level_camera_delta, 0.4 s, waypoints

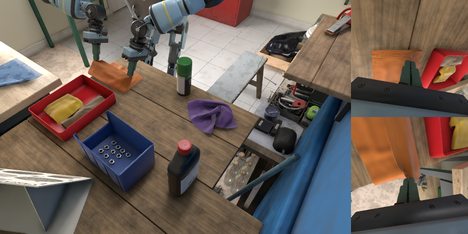R -401 680 993, -14 90 -41, -55 -41 -73, 2. L -214 677 862, -32 91 -27, -55 -41 -73, 2. Base. Camera 750, -1 75 66, 100 1 0

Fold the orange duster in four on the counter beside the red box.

R514515524488500509498 L514516526487500509499 B500500500
